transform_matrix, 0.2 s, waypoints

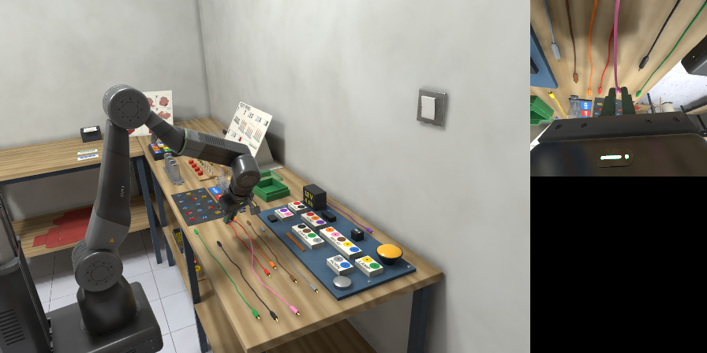R 475 49 873, -12 48 -87, -97 -26 0, 10. Base. Camera 52 -1012 1483, 44 81 -38, 87 -49 -6
matrix: 0.226 -0.966 -0.124 0.475 -0.838 -0.258 0.480 0.049 -0.496 -0.005 -0.868 0.873; gripper: 0.010
base: 0.000 0.000 0.000

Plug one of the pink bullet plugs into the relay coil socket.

matrix: 0.430 -0.893 -0.137 0.508 -0.850 -0.451 0.274 0.013 -0.306 -0.001 -0.952 0.894; gripper: 0.000
